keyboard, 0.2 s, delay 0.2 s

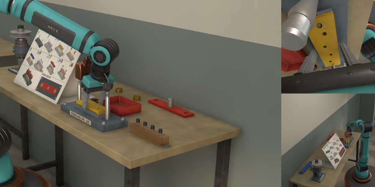R -163 533 1679, -21 94 27, -78 0 -62, 60. Base. Camera 590, 1 28 96, 100 -3 0

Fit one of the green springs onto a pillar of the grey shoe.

> d3 r21 w4 e1
